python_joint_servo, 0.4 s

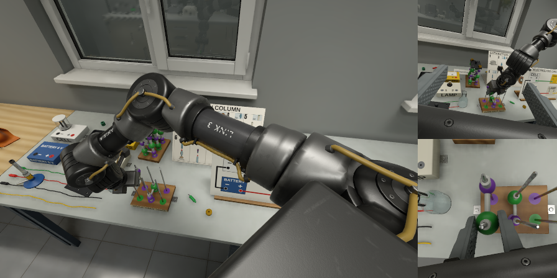R joints 92 -9 -126 74 -70 -12 32, 600 -62 140, 38 -27 -88, -58 -82 0, 30. L joints 20 60 6 113 -51 29 -110, 510 320 454, 44 -89 -7, -90 -44 0, 110. Torso joints 822. Base. Head -38 44. Camera 115 -50 742, 57 -44 -69, -61 -79 0
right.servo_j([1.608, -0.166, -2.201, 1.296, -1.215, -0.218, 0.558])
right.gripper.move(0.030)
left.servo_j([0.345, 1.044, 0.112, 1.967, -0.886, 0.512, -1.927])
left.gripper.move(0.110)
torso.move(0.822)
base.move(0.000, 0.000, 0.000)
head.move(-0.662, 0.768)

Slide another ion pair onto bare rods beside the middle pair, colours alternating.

right.servo_j([1.396, -0.199, -2.202, 1.093, -1.187, -0.394, 0.460])
right.gripper.move(0.024)
left.servo_j([0.345, 1.045, 0.113, 1.967, -0.886, 0.513, -1.925])
torso.move(0.821)
head.move(-0.660, 0.768)
